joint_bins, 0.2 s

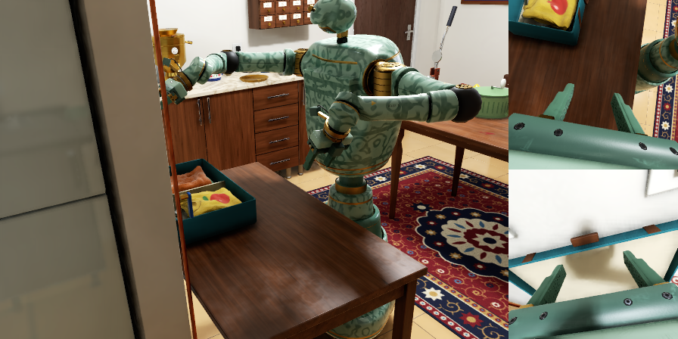R joints 102 23 -90 76 57 -69 87, 742 -124 1173, 89 1 -45, 1 -100 -1, 92. L joints 93 85 -86 118 137 -83 -38, 390 311 1039, 7 -50 -86, -100 0 -8, 60. Torso joints 341. Base. Camera 1087 1279 1520, -42 -82 -38, -88 47 -5

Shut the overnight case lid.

128 121 129 121 116 131 132 217 128 128 128 128 128 128 128 139 128 128 128 128
